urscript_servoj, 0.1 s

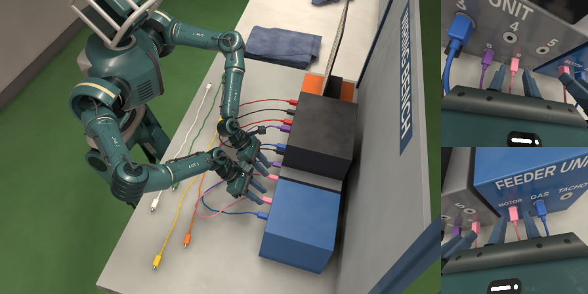R joints 97 48 -118 108 30 -52 -89, 590 -217 106, 78 1 -63, 0 -100 -1, 36. L joints 97 -4 -121 81 47 -57 -66, 580 -87 84, 74 -11 -67, 0 -99 16, 36. Torso joints 421. Base. Camera 643 -926 1166, -17 62 -76, 95 30 3
servoj([1.6926, 0.8357, -2.0517, 1.8870, 0.5255, -0.9117, -1.5539]) # right
rq_move(172) # right
servoj([1.6984, -0.0620, -2.1046, 1.4153, 0.8178, -0.9987, -1.1481]) # left
rq_move(172) # left
set_torso([0.421])
set_base([0.000, 0.000, 0.0000])

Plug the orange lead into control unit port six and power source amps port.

servoj([1.7193, 0.8856, -2.0436, 2.0128, 0.5205, -1.0494, -1.5021]) # right
servoj([1.8074, -0.0100, -2.0605, 1.6283, 0.8605, -1.1110, -1.0928]) # left
set_torso([0.420])
set_base([0.000, 0.000, -0.0001])
